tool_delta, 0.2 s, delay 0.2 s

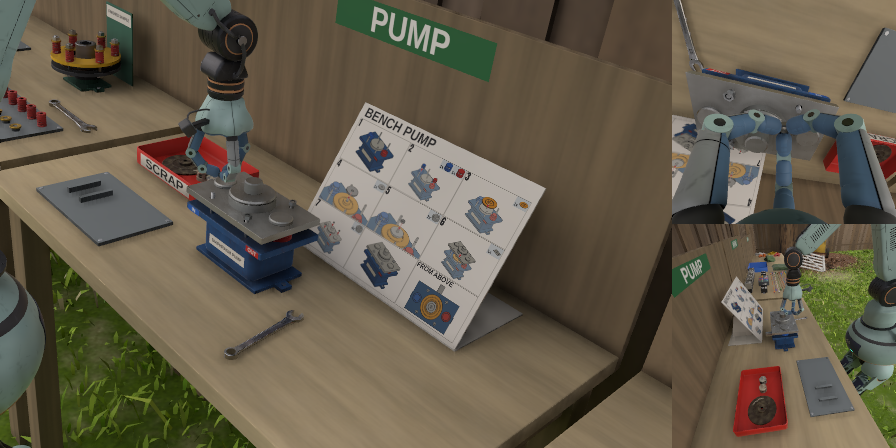R -129 582 1202, 1 100 0, -44 1 90, 8, tips 0 -12 131, 11 6 131, -10 6 131. Base. Camera 758, 6 48 88, 99 -12 0

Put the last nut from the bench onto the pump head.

R509522527499501496492t500506496i492495495m510495493
